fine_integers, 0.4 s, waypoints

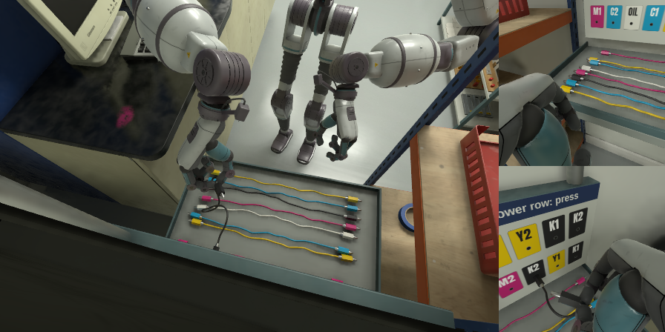R 797 58 1009, 15 39 -91, 77 -62 -13, 0, tips 25 45 133, 28 68 134, 9 56 79. L 494 239 843, 38 -25 -89, -57 -82 -1, 17, tips 24 -32 133, 25 -84 135, 9 -55 93. Base. Camera 947 270 1539, -38 -28 -88, -48 88 -7
79750,5772,100855,-25517,-11824,-4433,0,2494,4513,13294,2776,6761,13391,884,5589,7859,49374,23916,84298,27960,-8770,6787,1707,2440,-3181,13297,2544,-8401,13521,870,-5454,9325,0,0,0

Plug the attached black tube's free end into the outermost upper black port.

85586,-331,101160,-28731,-6217,-3969,0,2621,5683,12666,2916,5916,12923,887,5591,7850,49430,23941,84332,27959,-8770,6799,1707,2447,-3196,13290,2537,-8394,13525,870,-5456,9337,10,-2,-1
